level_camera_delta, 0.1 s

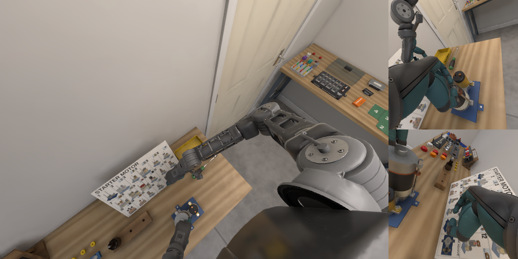R -96 853 103, 0 100 0, -88 0 -48, 5, tips 17 32 107, 18 62 108, 6 43 74, -10 40 66. L -32 829 -119, 7 100 -1, -24 0 -97, 6, tips 18 -32 106, 18 -62 108, 6 -43 74, -10 -41 66. Base. Camera 1026, 0 90 43, 100 0 0

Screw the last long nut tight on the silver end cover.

R500500500500500500501t500499500i500501500m500500500r500500500 L500500500500500500498t499498500i500503500m500500500r500500499 B500500500
